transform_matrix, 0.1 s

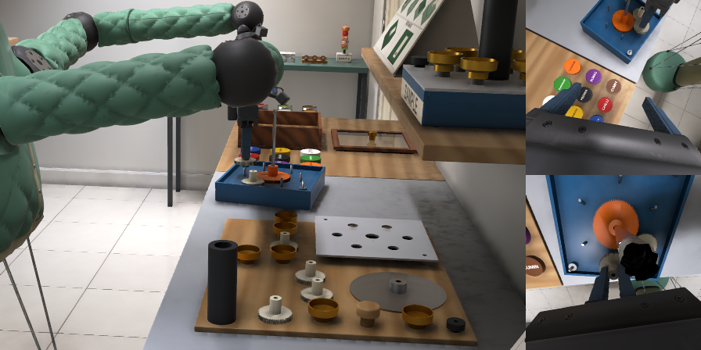R 578 344 98, -1 0 -100, 14 -99 0, 16. L 571 605 201, 12 -47 -88, -97 -25 0, 110. Base. Camera 712 -1442 547, -5 96 -27, 100 6 3
right matrix: 0.991 0.135 -0.006 0.578 0.135 -0.991 0.003 0.344 -0.005 -0.003 -1.000 0.098; gripper: 0.016
left matrix: 0.220 -0.968 0.122 0.571 -0.847 -0.252 -0.468 0.605 0.484 0.000 -0.875 0.201; gripper: 0.110
base: 0.000 0.000 0.000

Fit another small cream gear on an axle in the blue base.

right matrix: 0.991 0.136 -0.007 0.578 0.136 -0.991 0.002 0.344 -0.006 -0.003 -1.000 0.094; gripper: 0.000
left matrix: 0.221 -0.968 0.123 0.571 -0.846 -0.253 -0.469 0.606 0.485 0.000 -0.875 0.200
